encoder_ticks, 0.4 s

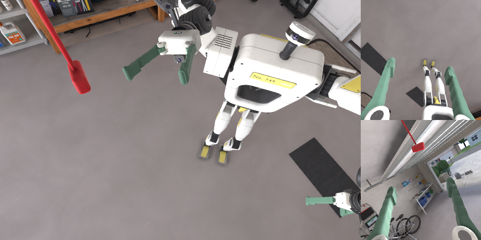R joints 4 133 51 99 -46 -24 162, 568 -421 1886, 97 -13 20, -5 -92 -38, 124. L joints 142 13 -136 62 -83 51 125, 595 292 1383, 0 0 -100, 0 -100 0, 124. Torso joints 584. Camera 833 -311 2251, -44 -6 -90, -28 96 7
2098,3564,2627,3176,1522,1779,3886,124,3669,2200,497,2759,1099,2633,3465,124,584

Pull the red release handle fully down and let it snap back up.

1965,3562,2675,3090,1732,1597,3771,124,3672,2202,499,2763,1099,2632,3467,124,583
